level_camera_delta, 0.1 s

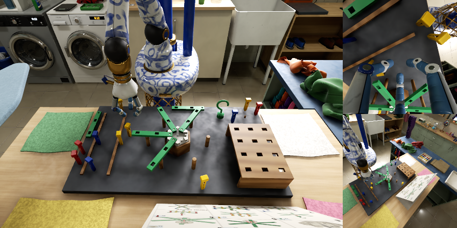R -169 514 561, -1 100 0, 85 0 53, 33, tips 0 -25 147, 22 12 147, -21 13 147. Base. Camera 614, -1 69 73, 100 1 0

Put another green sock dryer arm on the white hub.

R445505502500524500499i499500500m500500500 B500500500
